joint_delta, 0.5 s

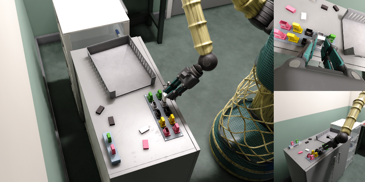R joints 138 39 28 137 -133 -65 126, 655 -258 84, 67 -25 -70, -35 -94 -1, 23. Torso joints 532. Base. Camera 1398 350 1264, -41 -47 -78, -77 64 2

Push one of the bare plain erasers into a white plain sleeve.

R480503498498476499515492 B500500500
